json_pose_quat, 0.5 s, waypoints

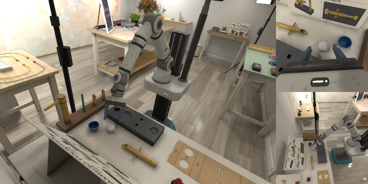R 696 37 69, 60 32 -74, 48 -88 1, 74. Base. Camera 1109 433 647, -70 -44 -56, -58 81 10
{"arm": {"position": [0.696, 0.037, 0.069], "rotation": [0.086, -0.902, -0.232, -0.352], "gripper": 0.074}, "base": [0.000, 0.000, 0.000]}

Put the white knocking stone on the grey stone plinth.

{"arm": {"position": [0.719, 0.046, 0.025], "rotation": [0.090, -0.902, -0.231, -0.355], "gripper": 0.064}}
